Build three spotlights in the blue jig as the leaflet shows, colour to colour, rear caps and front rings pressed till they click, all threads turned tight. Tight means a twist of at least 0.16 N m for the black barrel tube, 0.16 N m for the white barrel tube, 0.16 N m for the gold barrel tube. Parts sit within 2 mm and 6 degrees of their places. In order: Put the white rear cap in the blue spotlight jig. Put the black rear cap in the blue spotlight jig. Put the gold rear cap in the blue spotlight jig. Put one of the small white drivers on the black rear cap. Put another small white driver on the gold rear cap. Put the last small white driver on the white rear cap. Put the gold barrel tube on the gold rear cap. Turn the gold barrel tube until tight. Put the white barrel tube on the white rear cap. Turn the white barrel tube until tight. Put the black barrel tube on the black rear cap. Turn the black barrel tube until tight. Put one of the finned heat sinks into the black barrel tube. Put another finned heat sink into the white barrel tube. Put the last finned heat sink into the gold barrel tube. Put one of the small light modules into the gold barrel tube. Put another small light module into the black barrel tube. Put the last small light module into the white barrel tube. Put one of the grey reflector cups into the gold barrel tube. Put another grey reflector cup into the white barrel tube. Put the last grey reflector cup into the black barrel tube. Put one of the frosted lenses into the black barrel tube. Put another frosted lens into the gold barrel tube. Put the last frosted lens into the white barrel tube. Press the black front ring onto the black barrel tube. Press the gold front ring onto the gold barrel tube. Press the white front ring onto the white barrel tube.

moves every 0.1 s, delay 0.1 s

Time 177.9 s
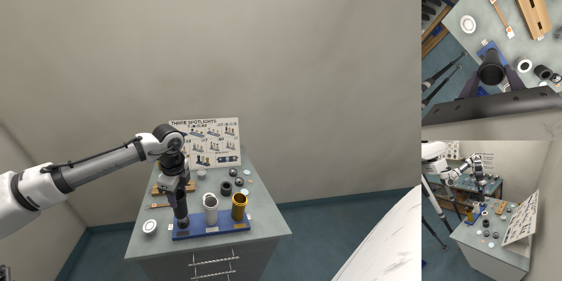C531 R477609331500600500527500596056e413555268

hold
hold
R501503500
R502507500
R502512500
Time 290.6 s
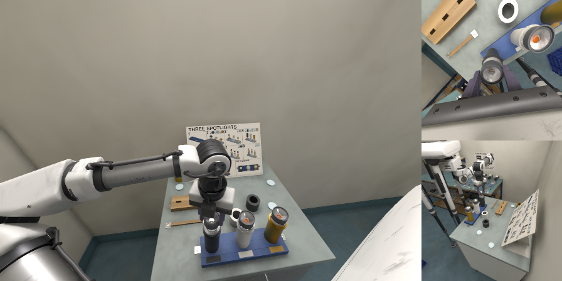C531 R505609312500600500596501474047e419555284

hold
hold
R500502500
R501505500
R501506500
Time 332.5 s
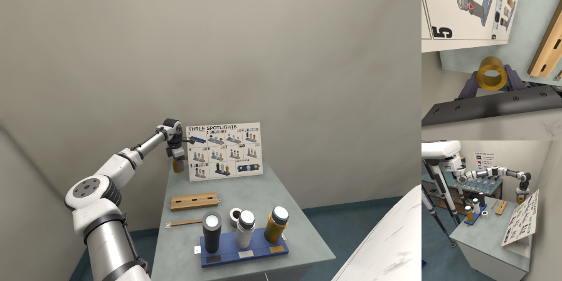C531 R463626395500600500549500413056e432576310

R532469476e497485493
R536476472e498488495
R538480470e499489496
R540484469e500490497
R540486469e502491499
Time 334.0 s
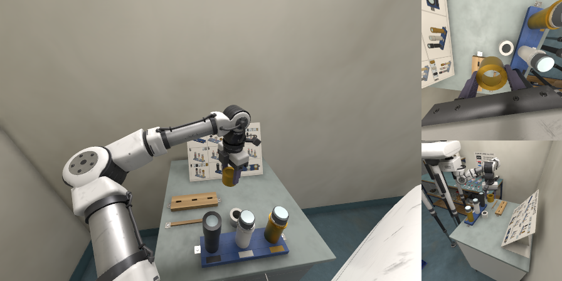C531 R524599346499600500549501413056e442556313

R542493468500500499500e527487512
R542493468e529487512
R540493468e532489513
R539494469e535501518
R535500473e533506517
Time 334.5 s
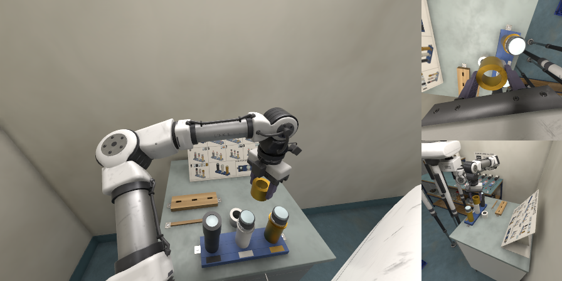C531 R548595327500600501550501413056e461550323

R528506478e527503512
R518512486e517501507
R509516493e507504504
R503511498e502504502
Re500502501
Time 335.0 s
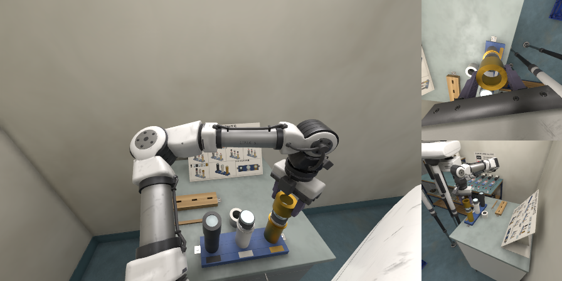C531 R559600319500600500549500413056e470551326

hold
hold
R500504501
R499508501
R499509501
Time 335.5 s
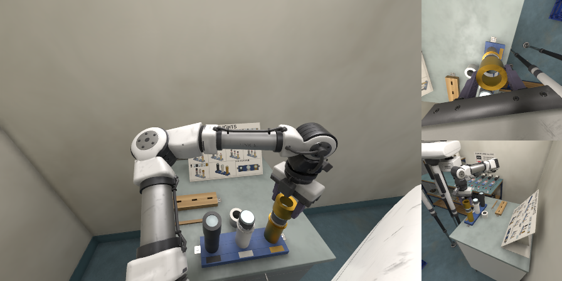C531 R559601319500600500549500413056e470552327

R500508500
R500509500
R500511500
R500512500
R500512500e500501500
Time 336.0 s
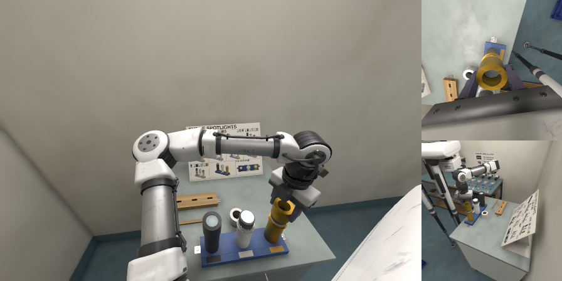C531 R559607319500600500550500413056e469555328

R500510500e500502500
R500508500e500503501
R500507500
R500507501
R500507500
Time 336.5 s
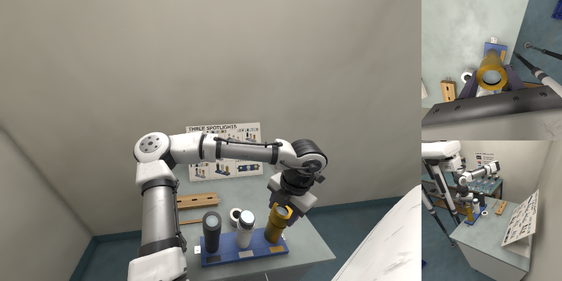C531 R559612319500600500549500413056e469557328

R500507500
R500509500
R500511500
R500511501
R500510501
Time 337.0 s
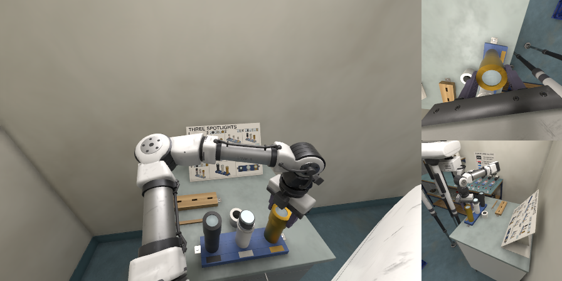C530 R559614319500600500550500413056e469557329

R500504501
R500499500
R500498500
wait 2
R500500500500500500500
hold
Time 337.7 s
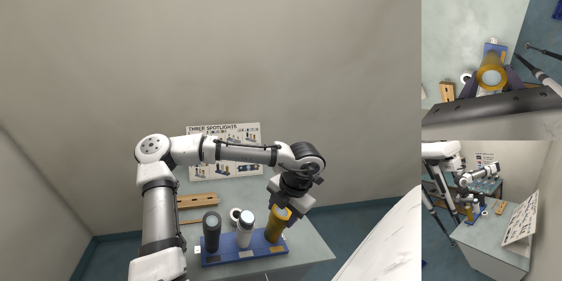C531 R559613319501600500550500413056e469557328

hold
hold
R500500500500500500515
hold
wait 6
R500487500
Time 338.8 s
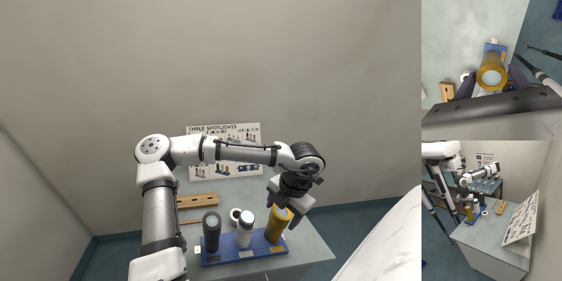C531 R559613319501600500550500413071e469557328

R499475500500501501500
R493469503499506500500
R486470508499513499500
R479480512499523499500e481509496
R476490514499531498500e478517497
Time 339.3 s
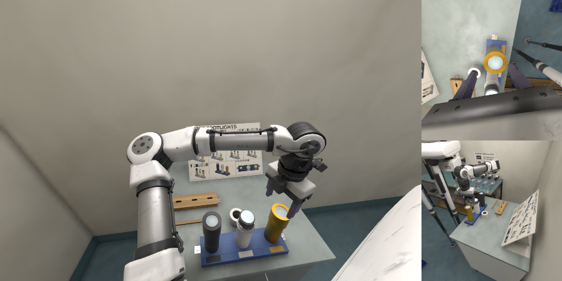C531 R555600321501600500537499407071e466555327

R476496514499535498500e478520497
R477498513499536498500e478510493
R479499513499535497500e477499488
R479500513500535497500e477500488
R477506514500535497500e478506489
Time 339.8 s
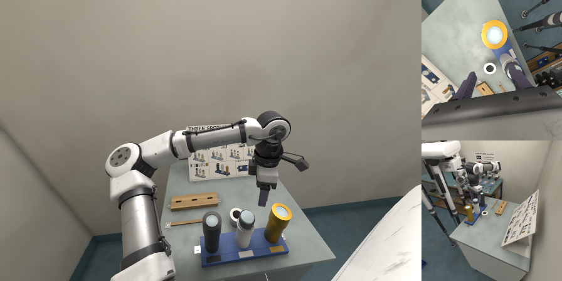C530 R541598329505600495466497406071e451562322

R476514514500534496500e477512489
R478527513500527497500e479522492
R482540511501519498500e482532495
R489547507501510499500e488531497
R495547503500504500500e492525498
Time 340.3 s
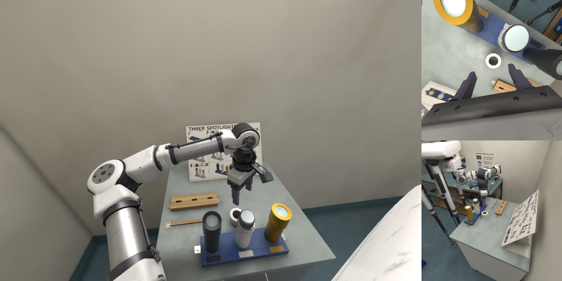C531 R532612335508599493430500429071e442571318

R499542500500501500500
R500536500
R500529500
R500521501
R500511501
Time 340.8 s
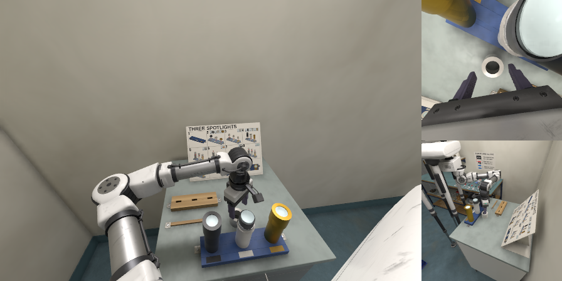C531 R531632335508599492429500430071e440583318

R500504500
hold
hold
R499509500e499501500
R499519500
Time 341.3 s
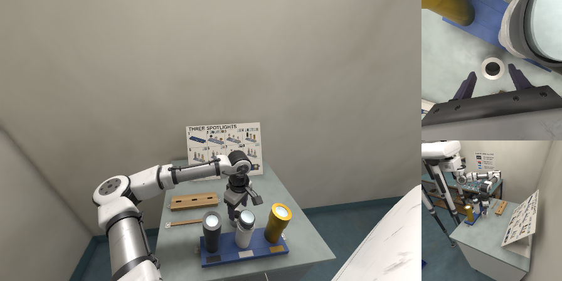C531 R531634335508599493429500430071e440585318

R499523500
R499521500
R500515500
R500509500
R500504500
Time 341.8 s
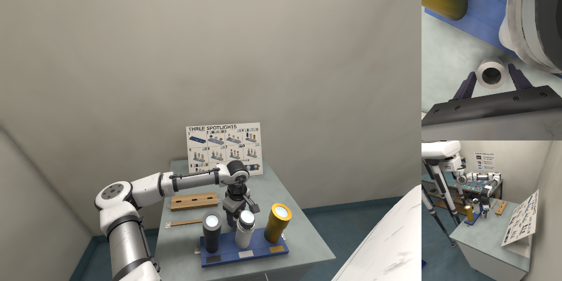C531 R531645335508599492429500430071e439590317

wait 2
R500500500500500500460
R500500500500500500460
R500500500500500500460
hold
R500500500500500500460
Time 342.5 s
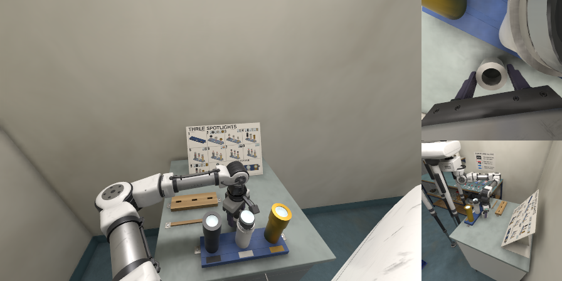C531 R531645335508599492429500430056e439591317

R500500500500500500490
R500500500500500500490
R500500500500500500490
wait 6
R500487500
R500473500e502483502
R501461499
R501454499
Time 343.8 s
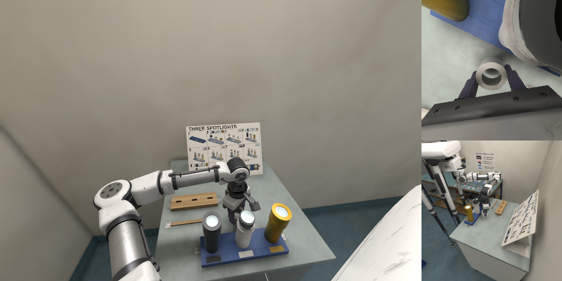C531 R531639335508599493429500430056e439587317

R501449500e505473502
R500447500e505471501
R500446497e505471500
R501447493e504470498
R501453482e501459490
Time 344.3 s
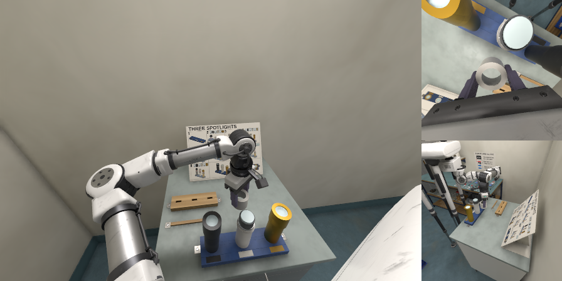C531 R531609335508599493429500430057e441569317

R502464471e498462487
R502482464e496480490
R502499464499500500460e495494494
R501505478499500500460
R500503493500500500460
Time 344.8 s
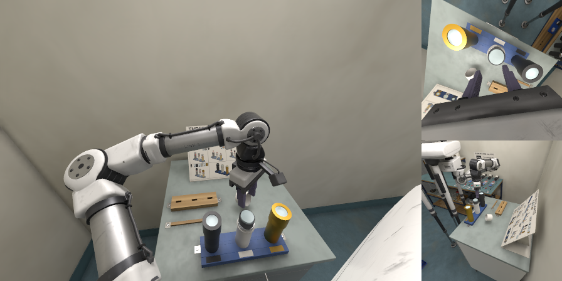C530 R532597320507599493429500430046e440558313

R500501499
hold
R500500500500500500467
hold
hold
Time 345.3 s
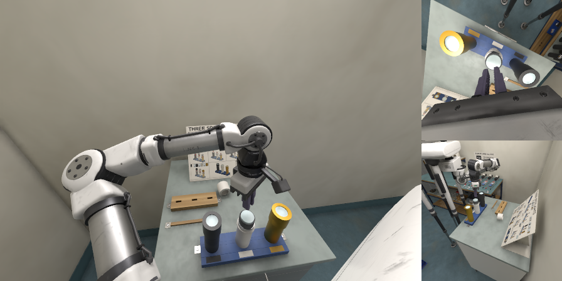C531 R532597318507599493429500430002e440558313

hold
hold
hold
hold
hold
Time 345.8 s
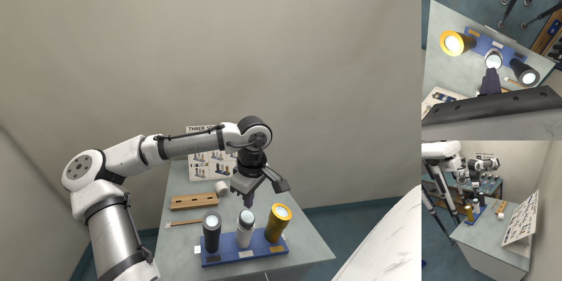C531 R532597318507599493429500430000e440558313

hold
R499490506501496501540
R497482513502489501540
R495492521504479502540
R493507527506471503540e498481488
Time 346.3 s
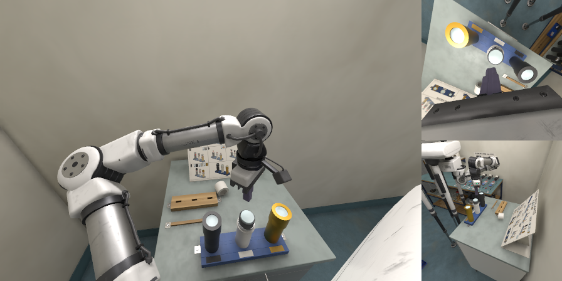C531 R531593322507600496438501422000e440556312

R492515528507467503540e498490493
R493516526508466502540e499501500
R494516524509466501540e500502501
R494516523509466500528e500507504
R494515522509467498500e500506503
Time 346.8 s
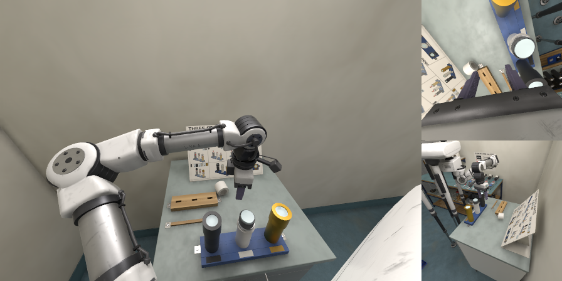C531 R527601336500599513495513401065e439552309

R494514521510467497500
R494514521510467496500e500503501
R495513520510467495500e501512506
R495514521511467494500e501509505
R494514521512468493500
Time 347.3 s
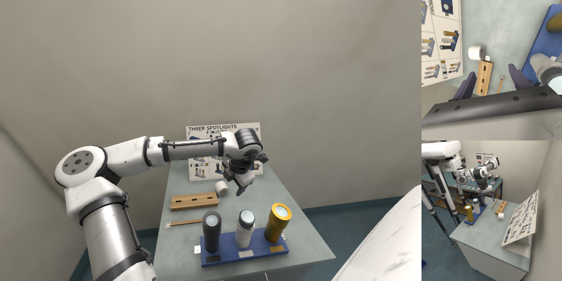C531 R524610349494595530560528425072e440556311

R494513520512469492500
R495513521512469491500
R495514522512469490500
R494515523513470489500e501506504
R493516524514470488500
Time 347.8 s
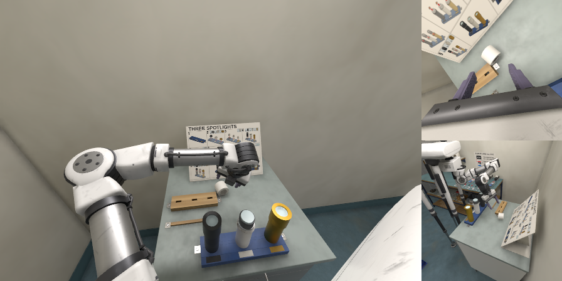C531 R521617359488589544593526473072e440558313

R493517525514471487500
R493519526513474486500
R493521526512477487500
R495521519509484491500e503517506
R497519511505492496500
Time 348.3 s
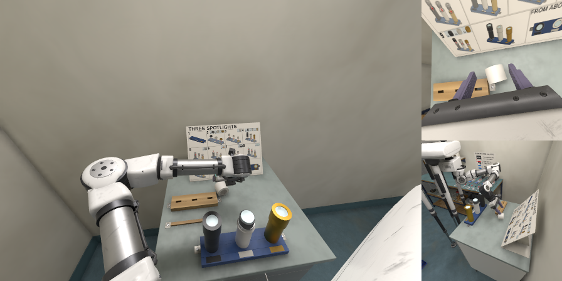C531 R518627373483581557597503524072e441567316

R498511505502497498500
hold
hold
R500500500
R500501499499500500500
R501503497493499498500
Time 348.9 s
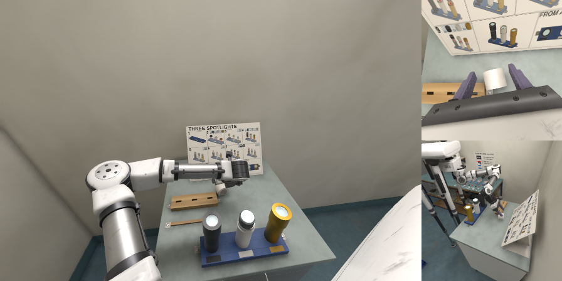C531 R517631375483579558596500529072e441571317

R501504494487498496500
R502504492484498495500
R502505492485499495500e501503501
R501509495490499497500e500504501
R500513498e499508501
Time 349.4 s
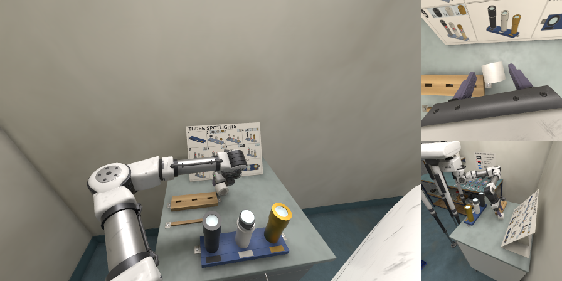C531 R518633372487592538595500531072e441574318

R500516500e499510501
R500516500e500507501
R500515500
R501514500
R500509500
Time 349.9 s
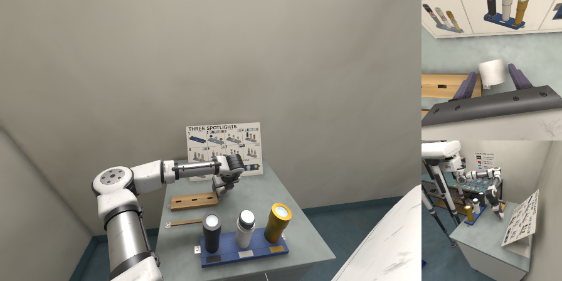C531 R518642371487592536595501532072e441578319

hold
R500500500
hold
R500500500500500500460
R500500500500500500460
R500500500500500500460
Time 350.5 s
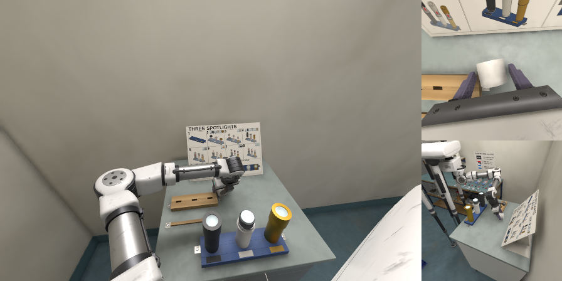C531 R518643371487592536595500532072e441579319

hold
R500500500500500500460
R500500500500500500490
R500500500500500500490
R500500500500500500490
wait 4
R500488500
R501476499500500499500
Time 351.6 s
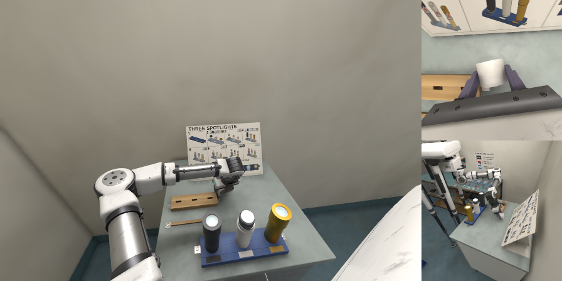C531 R518643371487592536595501532056e441579319

R505473494496500496500e498488497
R508477490491499493500
R510486488488497491500
R511495487486497490500
R511499487485497489500
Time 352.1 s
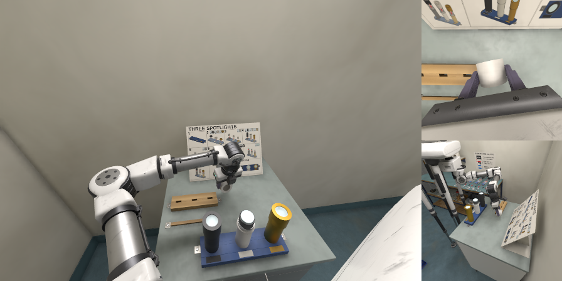C531 R522632366499598520593494535056e440578318

R510499487484497489500
R509499487484497489500e499513500
R509499488484497489500
R509499489484497490500
R509498489484497490500
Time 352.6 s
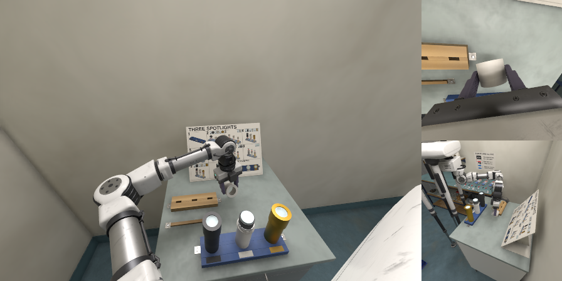C531 R527632360516598493590488543056e440585318

R509497489484497490500
R509497489484497491500
R509497489484497491500
R508497489484497491500e502515500
R508497489483498491500e504515501
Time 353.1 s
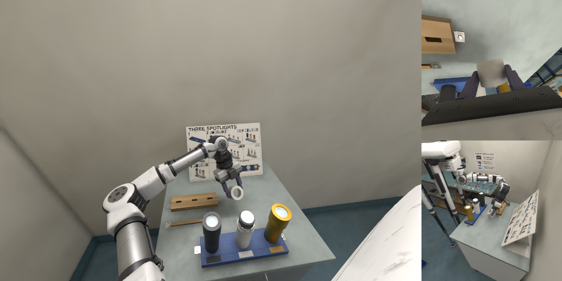C531 R532630354534588466585487552056e442594319

R508496489483498491500e505517501
R508496490483498492500e505518500
R508497490483498492500e505517500
R509498489483498492500
R509499488483498492500
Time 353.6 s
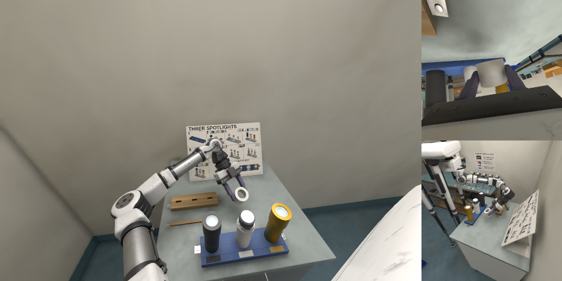C531 R536627348548566443581492559056e444602319

R510504488483498492500
R510511488483499492500
R508521490487499494500
R506528492491499496500
R503527496
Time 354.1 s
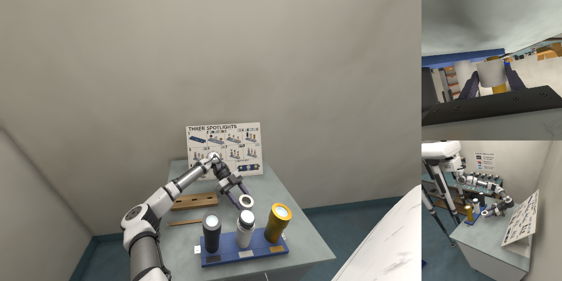C531 R541635342557539428578499562056e448619316

R501523498499500500500e502508497
R500513500
hold
R500500500500500500500
hold
R500500500
R500503500
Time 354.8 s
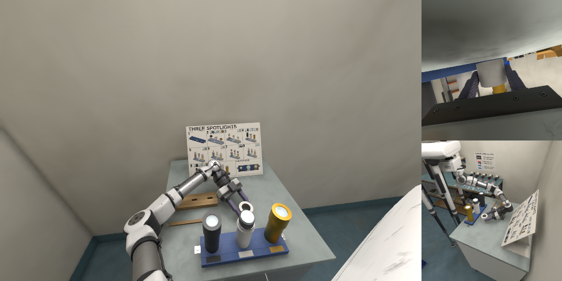C531 R541641341557538428578500562056e449622315

R500507500
R500508500
R500506500
hold
hold
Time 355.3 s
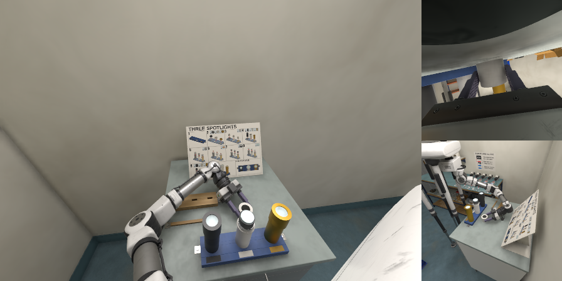C530 R541644341557538428578500562056e449623315

R500500500
hold
hold
hold
R500500500500500500515
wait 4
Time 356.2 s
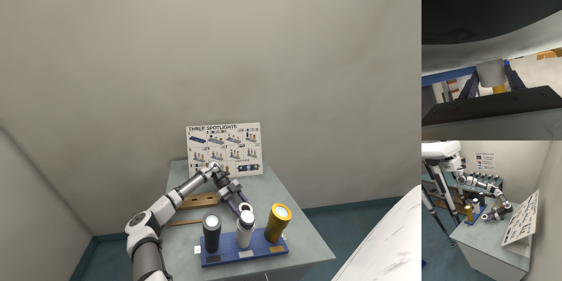C531 R541644341557538428578500562058e449623315

hold
hold
hold
R500490500
R500477500
R500466500502501500500
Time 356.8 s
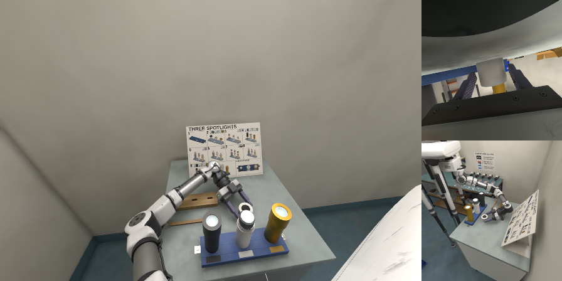C531 R541641341557538428578500562071e449621315

R501462499505502499500
R501473498512505498500e496481506
R501488499519508497500e497483505
R501497499522510496500e498486504
R501501500523511496500
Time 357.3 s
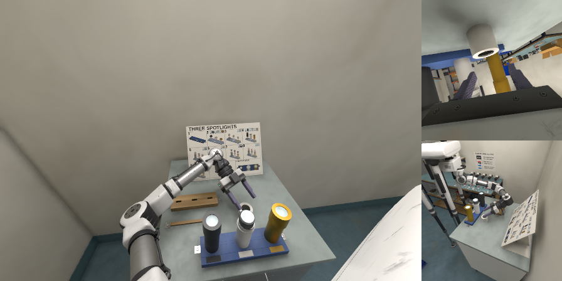C531 R542628341553549431582487555071e447613318

R500503500523512498500
R500503500522513499500
R500502500521514499500
R500502501521514499500
R499502501520515500500
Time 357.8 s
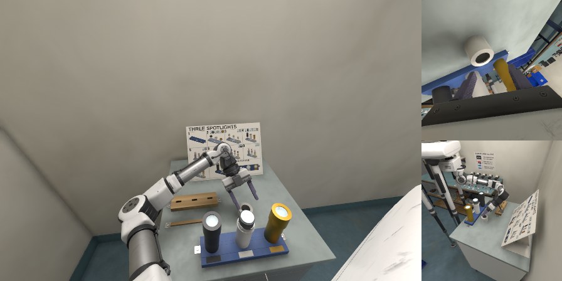C531 R542629341541575448591465520071e447607320

R499502501519516501500
R500502500519517502500
R499501500518517503500
R499500501518518504500e504483506
R499501501517518504500
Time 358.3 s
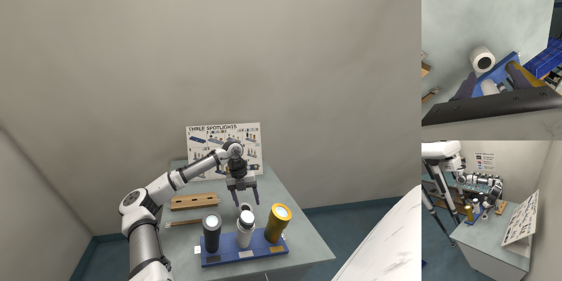C531 R541630341525591468592467478071e449600323

R499501501516519505500
R499500501515519506500e506481506
R500500501515519507500e503468505
R500501501514519508500e504465505
R500507500511515507500
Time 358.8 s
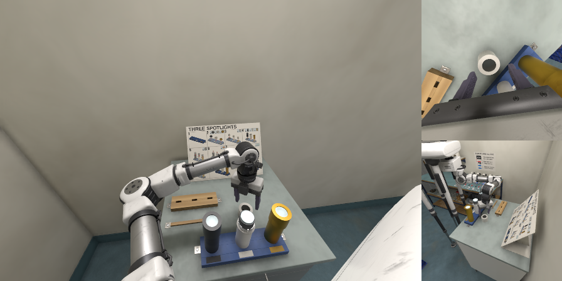C531 R541631342507599491579489439071e451587325

R500512500507510505500
R500508501504505503500
R500503500501502501500
hold
hold
